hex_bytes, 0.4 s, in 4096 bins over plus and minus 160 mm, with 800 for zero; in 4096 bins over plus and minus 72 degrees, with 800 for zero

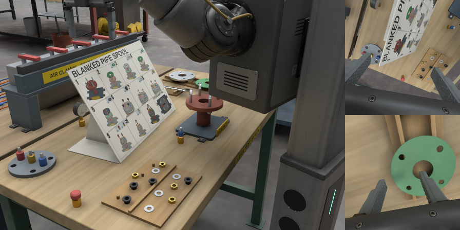R 279 478 1321, 0 100 0, 59 0 81, 60. L -222 184 916, 1 100 0, 96 -1 -28, 110. Base. Camera 541, 0 42 91, 100 0 0

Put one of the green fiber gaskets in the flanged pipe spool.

7FB80A81E8037FE80773D800800800800800800000800800800
